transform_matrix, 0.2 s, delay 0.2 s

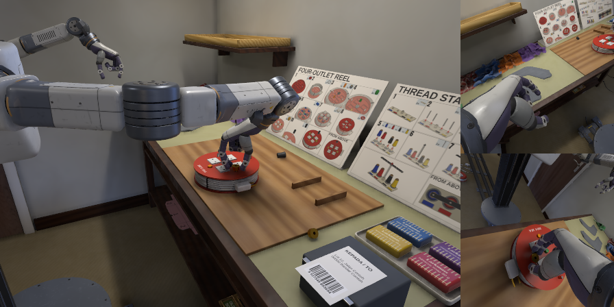R 572 -339 873, 0 1 -100, -54 84 1, 26, tips 15 26 124, 24 67 126, 6 67 125, -10 40 66, -22 39 59. L 422 360 1030, -10 -36 -93, -97 23 2, 27, tips 15 -14 124, 21 -77 125, 6 -34 76, -9 -32 67, -20 -34 61. Base. Camera 162 -966 1225, 49 78 -39, 85 -53 0
right matrix: -0.841 -0.542 0.003 0.572 -0.542 0.841 0.008 -0.339 -0.007 0.005 -1.000 0.873; gripper: 0.026; thumb: 0.015 0.026 0.124; index: 0.024 0.067 0.126; middle: 0.006 0.067 0.125; ring: -0.010 0.040 0.066; little: -0.022 0.039 0.059
left matrix: -0.206 -0.973 -0.102 0.422 -0.905 0.229 -0.359 0.360 0.373 0.018 -0.928 1.030; gripper: 0.027; thumb: 0.015 -0.014 0.124; index: 0.021 -0.077 0.125; middle: 0.006 -0.034 0.076; ring: -0.009 -0.032 0.067; little: -0.020 -0.034 0.061
base: 0.000 0.000 0.000

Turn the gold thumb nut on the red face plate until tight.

right matrix: -0.152 -0.988 0.002 0.573 -0.988 0.152 -0.006 -0.339 0.005 -0.003 -1.000 0.872; little: -0.021 0.039 0.060
left matrix: -0.207 -0.973 -0.101 0.422 -0.904 0.229 -0.360 0.360 0.374 0.017 -0.927 1.030; middle: 0.006 -0.034 0.077; little: -0.019 -0.034 0.062
